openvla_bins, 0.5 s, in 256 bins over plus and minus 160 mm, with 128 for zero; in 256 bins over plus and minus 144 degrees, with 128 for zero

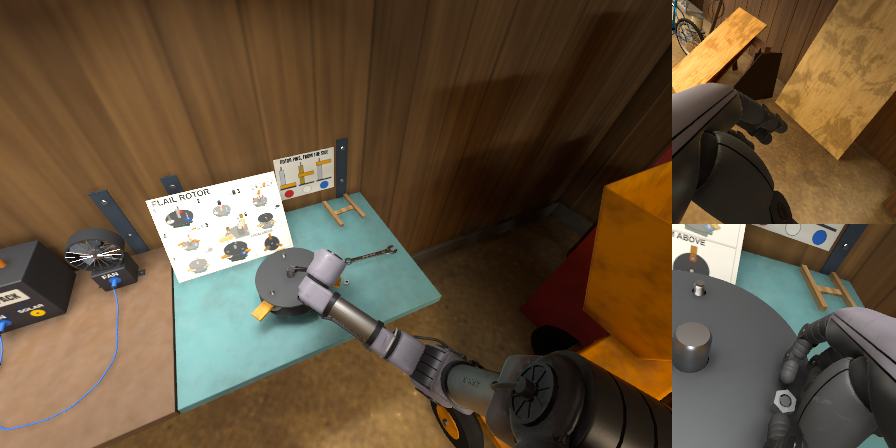R -60 162 872, -18 70 70, 10 -69 72, 13, tips 15 27 109, 23 66 109, 5 44 74, -11 40 66, -27 38 59. L -563 428 42, -82 39 42, 3 -71 71, 96, tips 15 12 123, 26 -105 124, 5 -106 125, -16 -106 122, -40 -102 103. Base. Head -58 45. Camera 854, 0 -71 -71

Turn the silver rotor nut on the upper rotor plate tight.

127 128 127 129 98 94 35 128 128 128 128 128 128 128 128 128 128 128 128 128 128 128 128 128 128 128 128 128 255 128 128 128 128 128 128 128 128 128 128 128 128 128 128 128 128 128 128 128 128
